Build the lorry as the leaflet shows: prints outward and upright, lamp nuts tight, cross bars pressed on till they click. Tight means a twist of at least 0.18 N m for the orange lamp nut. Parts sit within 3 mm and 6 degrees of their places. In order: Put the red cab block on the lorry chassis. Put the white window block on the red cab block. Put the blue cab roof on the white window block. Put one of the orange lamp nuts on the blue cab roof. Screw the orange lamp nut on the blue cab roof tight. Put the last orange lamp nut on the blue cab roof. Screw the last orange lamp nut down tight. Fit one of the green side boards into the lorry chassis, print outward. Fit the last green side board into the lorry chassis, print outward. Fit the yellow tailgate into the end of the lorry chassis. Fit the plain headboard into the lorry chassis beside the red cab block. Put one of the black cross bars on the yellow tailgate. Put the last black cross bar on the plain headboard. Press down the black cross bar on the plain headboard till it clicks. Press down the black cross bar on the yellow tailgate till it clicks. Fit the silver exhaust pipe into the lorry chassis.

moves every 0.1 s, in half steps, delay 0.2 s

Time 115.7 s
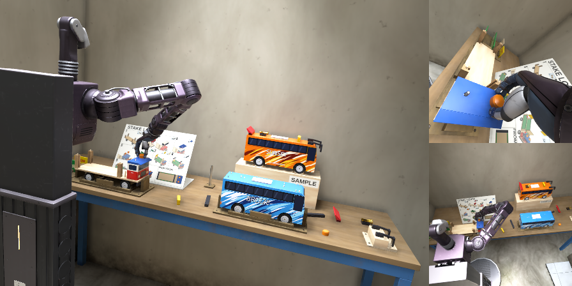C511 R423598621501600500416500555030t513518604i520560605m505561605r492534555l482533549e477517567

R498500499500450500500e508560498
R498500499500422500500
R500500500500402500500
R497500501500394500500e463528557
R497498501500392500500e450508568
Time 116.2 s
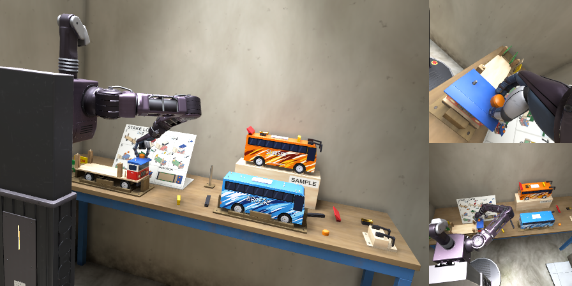C511 R423598621500600500400500495030t513518604i520560605m505561605r492534555l482533549e477531570

R498498499500392500500e442490574
R500498500500404500500t500505500i500495500m500496500
R498500499501422498500
R498500499501450498500t500505500m500496500
R498498499501476498500t500499500i500497500m500496500e473466523
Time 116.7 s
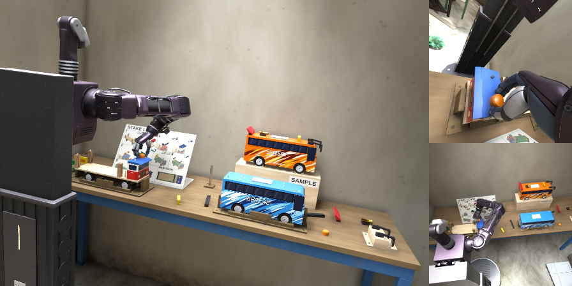C511 R423599621500600500431500428024t513521605i520557605m505558605r492534555l482533549e465532585

Rt500504499i500499500m500499500
Rt500508498i499497499m500497499r500500498l500500499
Rt500510498i499497499l500500498
Rt501510498i499495499m500495498r500500497
R498498499500504500500m500494498l501500498
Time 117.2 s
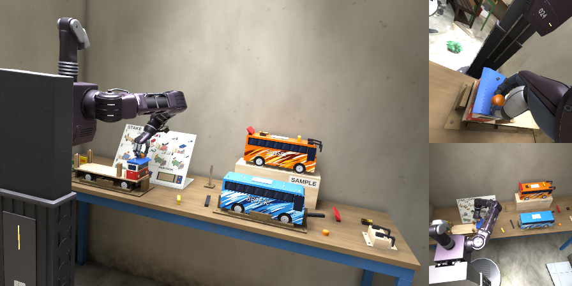C511 R423598621500600501439500421020t513524604i520555605m505557605r492534554l482533549e461527588

R498498499500520500500r500500498l501500498
R499500497500540500500r500500498
R499500497500566500500r500500498l500500498
R498500496500586500500t501510498r500500498l500500498
R497498498500596500500t502510497i499495498m499493498r500500498
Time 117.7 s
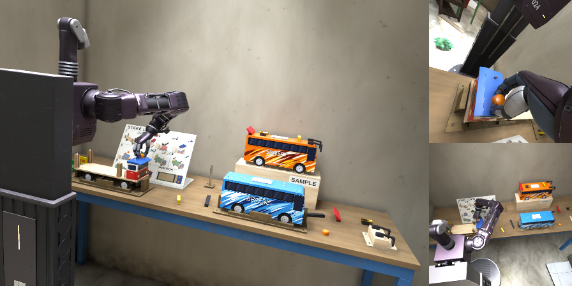C511 R423598621500600500416500445019t512524604i520554605m505557605r492534551l483533545e466528584

R498498499501598498500r500500498l500501498
R497500501501598498500r500501498
R497500501500598500500e536486445
R496500499500590500500e528486454
R497500501500580500500
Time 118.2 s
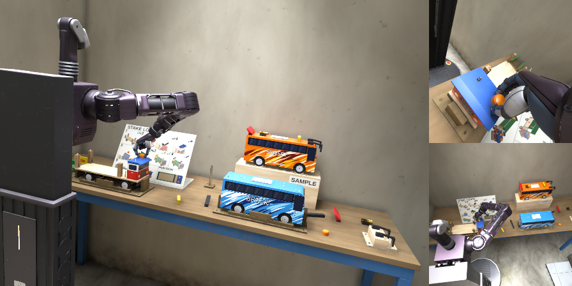C511 R423599621501600500402501519018t513524604i520554605m505556605r492534548l482534543e477525569

R499500502500570500500t500510497r500501499l500501499
R497500501500560500500e487448506
R497500498500552500500e504490491
R497500498500550500500
R500500500500554500500e524570470
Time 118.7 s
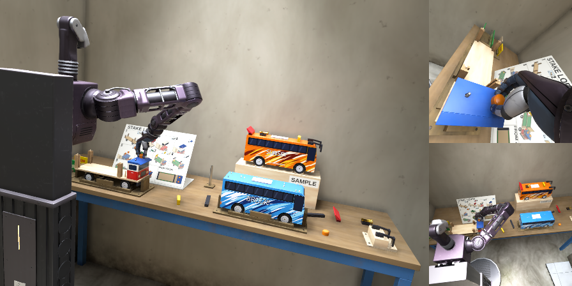C511 R422598621501600500431501572018t512524604i519554605m505556605r492535547l482535542e478517566

R500500500500572500500
R500500500501590498500
R499498502501600498500
R499498502501602498500e471528551
R499498502500600500500e457504570
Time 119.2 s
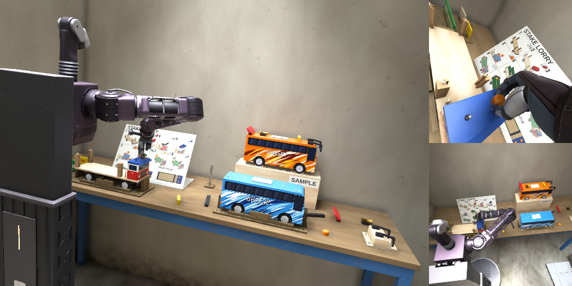C511 R422599621500600499494501600019t512524604i520554605m505557605r492535547l482535542e480532564

R496500499500598500500
R496500499498600499500e400398611
R499498497499600497500e372368610
R504498498501602496500e375388585
R502498497499600497500e393438557
